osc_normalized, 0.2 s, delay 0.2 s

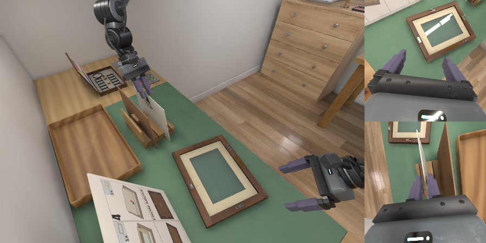R 411 -269 188, -8 48 -87, 100 4 -6, 18. L 279 259 140, 43 -47 -77, -74 -67 0, 94. Base. Camera 626 280 618, -40 -58 -72, -81 59 -2

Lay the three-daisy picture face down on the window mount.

[-0.001, 0.000, -0.003, 0.000, 0.000, 0.000, 1.00, 0.000, 0.000, 0.000, 0.000, 0.000, 0.000, -1.00, 0.000, 0.000, 0.000]
